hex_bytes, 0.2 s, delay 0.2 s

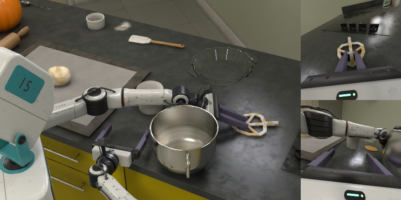R -139 1176 1305, 30 15 94, 95 0 -30, 128. L 279 1218 1379, 88 47 -5, -6 0 -100, 27. Camera 1235, -3 62 78, 100 5 0

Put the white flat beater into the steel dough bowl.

8008008008008008000007F77FD7FE800800800FFD
